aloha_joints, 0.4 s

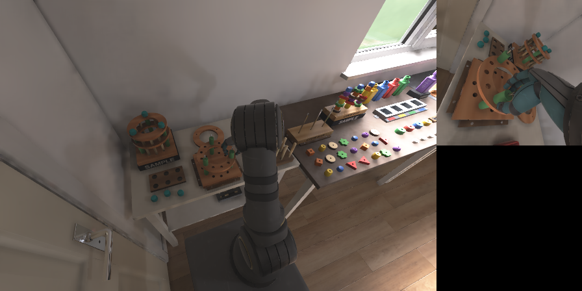R joints 0 29 -33 111 64 63 -131, 440 -85 131, 3 0 -100, 51 86 1, 30, tips 13 18 104, 21 60 105, 5 60 105. Torso joints 576. Base. Camera 12 132 744, 61 -22 -76, -34 -94 0
[-0.006, 0.508, -0.584, 1.944, 1.112, 1.104, -2.281, 0.37, 0.013, 0.018, 0.104, 0.021, 0.060, 0.105, 0.005, 0.060, 0.105, 0.576, 0.000, 0.000, 0.000]

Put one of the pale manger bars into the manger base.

[-0.013, 0.487, -0.592, 1.944, 1.094, 1.111, -2.260, 0.40, 0.013, 0.016, 0.104, 0.020, 0.062, 0.105, 0.006, 0.062, 0.105, 0.576, 0.000, 0.000, 0.000]
